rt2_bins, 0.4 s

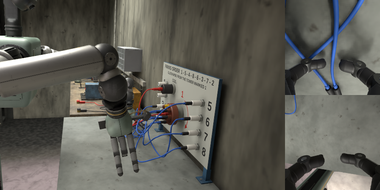R 441 -428 257, 21 34 -92, 1 -94 -35, 25, tips 0 -22 128, 23 103 129, 0 20 131, -23 101 130. L 638 350 8, 9 12 -99, -99 14 -7, 20, tips 0 20 129, 23 -101 130, 0 -18 130, -23 -101 131. Base. Camera 297 -1124 602, 27 93 -23, 96 -26 6

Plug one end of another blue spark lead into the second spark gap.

0 127 128 128 128 128 128 204 128 128 128 128 128 128 128 128 128 128 128 128 127 128 120 128 128 128 214 128 128 128 128 128 128 128 128 128 128 128 128 128 128 128
